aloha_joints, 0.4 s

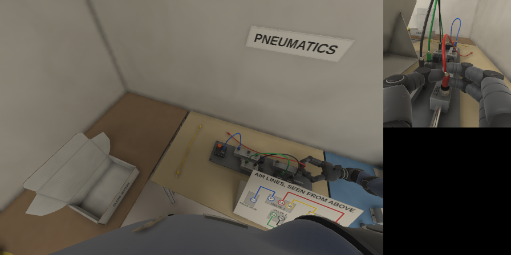R joints 15 75 -71 67 16 83 137, 478 -633 92, 23 96 -15, 97 -23 5, 4, tips 0 -17 158, 15 7 160, -15 13 159. Torso joints 916. Base. Camera 126 -9 924, 60 2 -80, 2 -100 -1
[0.255, 1.309, -1.240, 1.177, 0.285, 1.455, 2.390, 0.03, 0.000, -0.017, 0.158, 0.015, 0.007, 0.160, -0.015, 0.013, 0.159, 0.916, 0.000, 0.000, 0.000]

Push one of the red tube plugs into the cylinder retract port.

[0.254, 1.290, -1.241, 1.150, 0.282, 1.464, 2.385, 0.00, 0.000, -0.002, 0.149, 0.015, -0.007, 0.151, -0.015, 0.001, 0.153, 0.915, 0.000, 0.000, 0.000]
